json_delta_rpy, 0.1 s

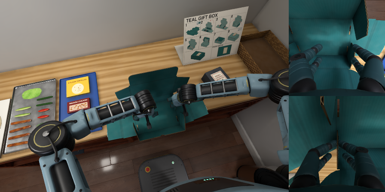R 472 -131 930, 21 0 -98, 1 100 0, 0, tips 19 -5 130, 19 8 130, -19 22 131, -19 -21 131. L 429 64 985, 8 0 -100, 1 100 0, 66, tips 19 42 131, 19 -41 131, -19 -46 131, -19 44 131. Base. Camera 215 104 1681, 41 -8 -91, -23 -97 -2

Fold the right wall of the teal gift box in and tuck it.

{"left": {"position": {"x": -4.7, "y": 8.7, "z": 0.8}, "rotation": {"roll": 0.1, "pitch": -0.2, "yaw": 0.0}, "grip": 0.52, "thumb": {"thumb_x": 0.0, "thumb_y": -1.5, "thumb_z": 0.0}, "index": {"index_x": 0.0, "index_y": 1.5, "index_z": 0.0}, "ring": {"ring_x": 0.0, "ring_y": -1.3, "ring_z": 0.0}}}
